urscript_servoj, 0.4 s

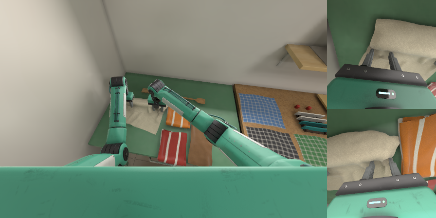R joints 42 1 -55 71 32 -96 61, 603 36 813, 3 -1 -100, -18 -98 0, 43. L joints 27 -6 7 79 -8 -104 -16, 640 244 814, 3 0 -100, -18 -98 0, 44. Torso joints 725. Base. Head 0 55. Camera 128 0 1504, 57 0 -82, 0 -100 0
servoj([0.7404, 0.0147, -0.9519, 1.2333, 0.5648, -1.6741, 1.0572]) # right
rq_move(155) # right
servoj([0.4784, -0.0993, 0.1140, 1.3874, -0.1395, -1.8236, -0.2789]) # left
rq_move(152) # left
set_torso([0.725])
set_base([0.000, 0.000, 0.0000])
set_head([0.0002, 0.9610])

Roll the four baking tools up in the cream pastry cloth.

servoj([0.7706, -0.0546, -0.9482, 1.1163, 0.5681, -1.6452, 1.0420]) # right
servoj([0.4803, -0.1098, 0.1067, 1.3724, -0.1463, -1.8204, -0.2673]) # left
set_base([0.000, 0.000, 0.0003])
